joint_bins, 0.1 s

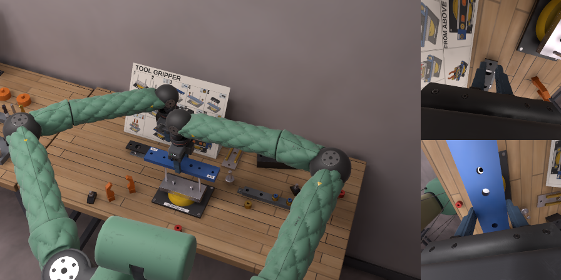R joints 104 12 -96 102 -78 84 -1, 655 182 193, 1 0 -100, 100 0 1, 58. L joints 102 51 -104 99 -84 84 -41, 810 302 132, 0 0 -100, -100 -3 0, 20. Torso joints 596. Base. Camera -379 -325 1566, 63 24 -74, 36 -93 0

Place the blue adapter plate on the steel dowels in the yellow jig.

127 128 128 128 127 128 128 111 128 128 128 128 128 128 128 45 128 128 128 128
